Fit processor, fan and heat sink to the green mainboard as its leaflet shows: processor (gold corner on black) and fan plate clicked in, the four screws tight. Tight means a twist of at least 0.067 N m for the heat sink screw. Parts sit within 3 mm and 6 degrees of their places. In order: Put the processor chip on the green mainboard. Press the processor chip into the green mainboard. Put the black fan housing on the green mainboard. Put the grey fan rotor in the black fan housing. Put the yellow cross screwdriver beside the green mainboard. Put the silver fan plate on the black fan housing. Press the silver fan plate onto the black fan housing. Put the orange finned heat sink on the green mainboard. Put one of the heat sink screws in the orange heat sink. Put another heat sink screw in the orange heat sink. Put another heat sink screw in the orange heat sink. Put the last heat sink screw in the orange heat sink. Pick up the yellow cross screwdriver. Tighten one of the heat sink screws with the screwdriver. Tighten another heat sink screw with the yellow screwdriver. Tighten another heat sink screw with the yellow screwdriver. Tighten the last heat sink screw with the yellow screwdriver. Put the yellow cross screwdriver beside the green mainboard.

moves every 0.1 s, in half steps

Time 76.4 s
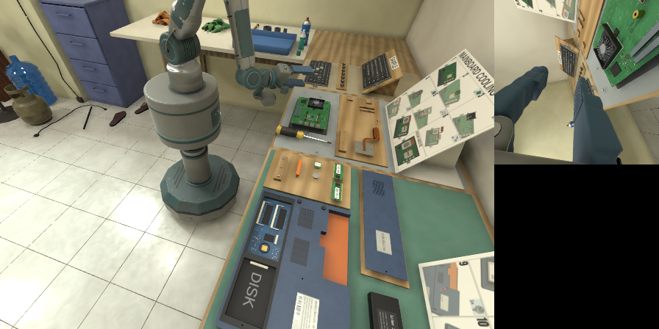C546 R561612473587526542464591519048e478507467

R484492457419456472500
R484496457419454472500
R482498456418452474500
R482500456418448474500
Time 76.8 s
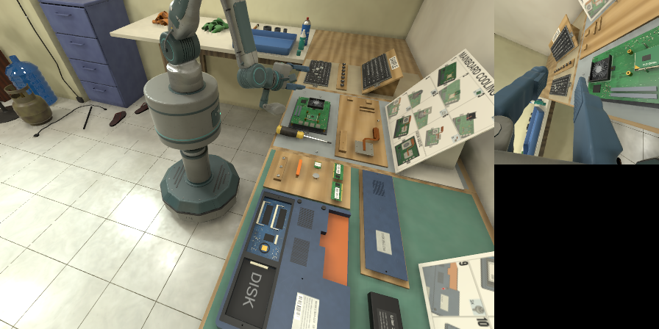C546 R558612464578537551486589457048e474506464

R480502455418446474500
R480504455418442474500
R480504455419440475500
R481502454420436477500
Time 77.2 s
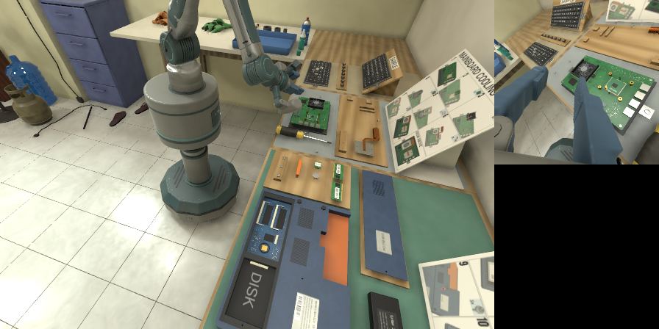C546 R554613455565554554526550418048e471505464

R482502452420434477500
R482500452422430478500
R480502453425426480500
R481502451428424484500
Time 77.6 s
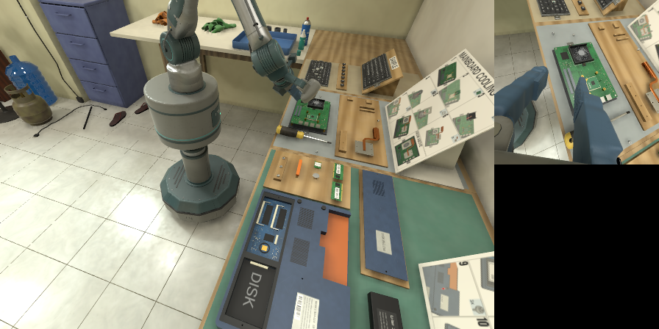C546 R551614445550573547570499428048e470503466

R481504451429422485500
R482504452432420489500
R480506453436416494500
R481514454441414497500
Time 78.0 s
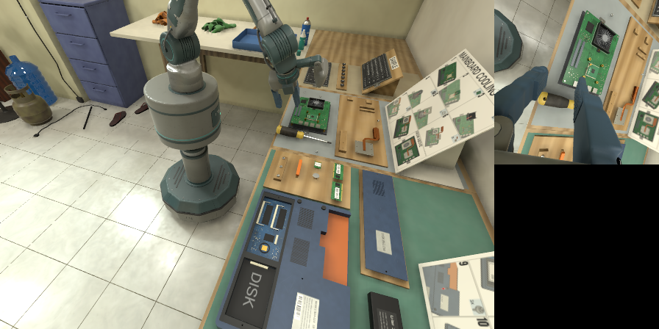C546 R547615434534588532594470484048e470503468

R482522456444412499500
R485534470450408505500
R487542483454404510500
R492550493458400515500
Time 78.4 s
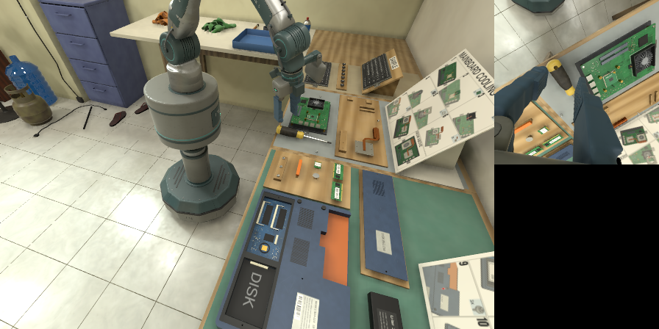C546 R544622427516597515582478553048e475504469

R495550497465400516500
R496544500475416515500
R496536500483438513500
R496520500490466508500
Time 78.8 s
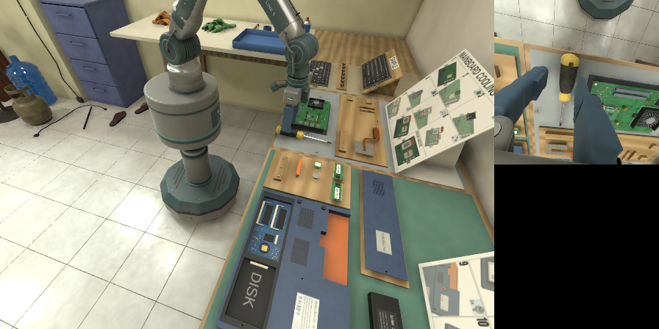C546 R544631426502600502538498592048e482508469

hold
hold
R498496503
hold
hold
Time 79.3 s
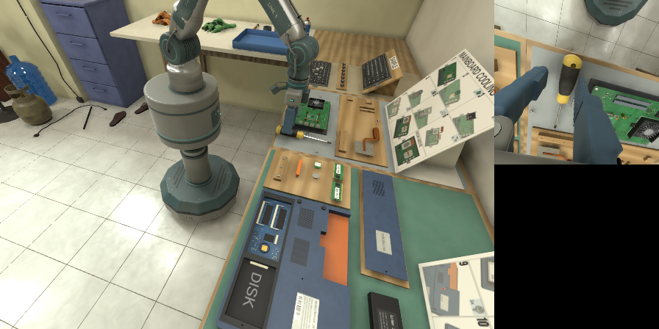C546 R543632426500600500533500594048e483508469

hold
R498496503
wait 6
R501510503498500499496
R502524504
R502530504501500498500
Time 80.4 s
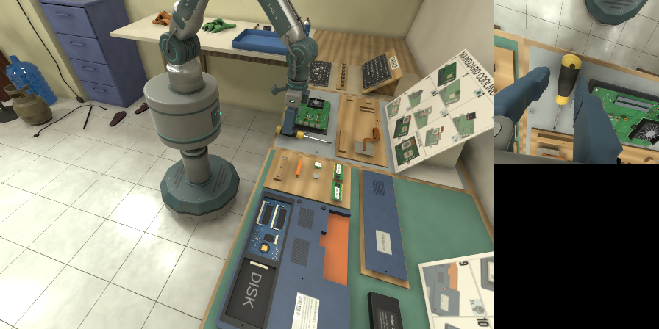C546 R544634427500600499533500594044e484509469

R501526503
R499520502
R499514502
R498506499
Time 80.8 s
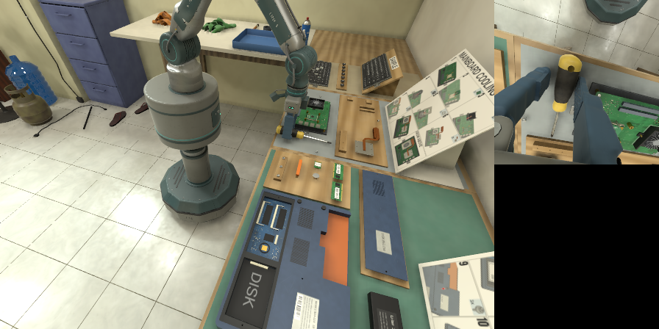C546 R544639427501600500533500594044e486511467

R495502497
R497500498
hold
R499498502
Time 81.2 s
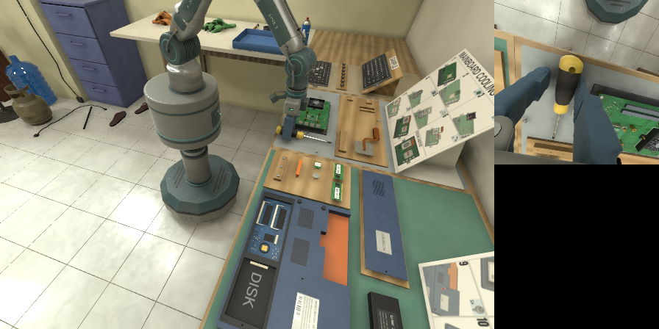C546 R544640426501600500533499594044e486511467

hold
hold
R499498502500500500477
hold
hold
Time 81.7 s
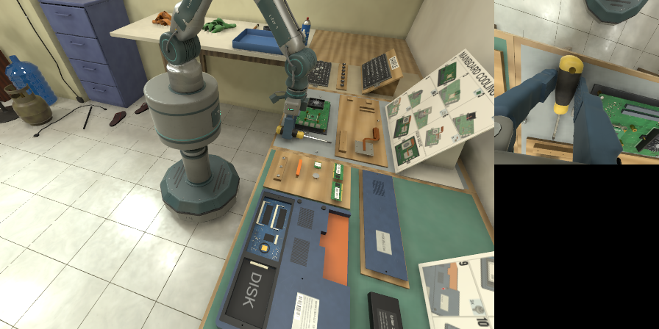C546 R544640426501600500533499594033e486511467

hold
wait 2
R499470502
R496446507
R485442533
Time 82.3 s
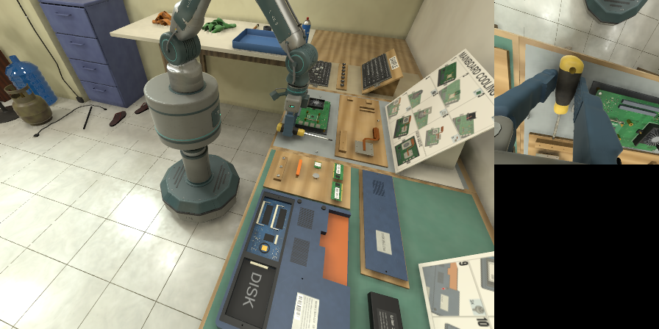C546 R544635426501600500533499594032e484509468

R470460566
R457480593
R450490605
R447498611500498500500
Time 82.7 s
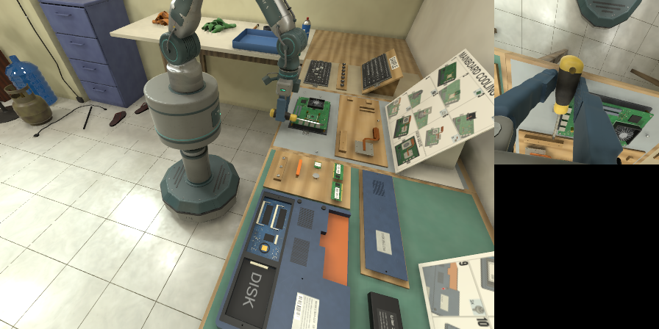C546 R536631442501600499533500594032e476501479

R449498612
R448498613
R448496613
R449498612
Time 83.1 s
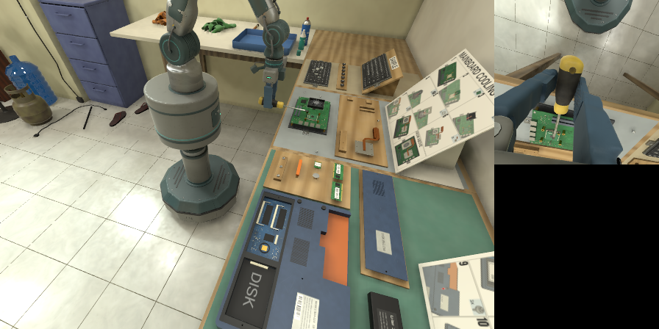C546 R526631464501600499532501595032e467495490

R451500608
R455510597
R461520579
R476530547
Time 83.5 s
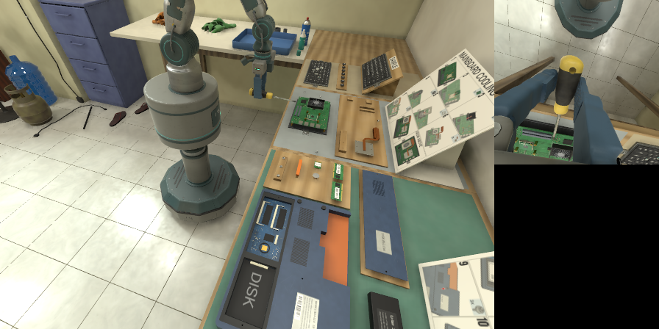C546 R517633483501600499532501595032e461493498

R490532520
R499522502
R500508500
hold
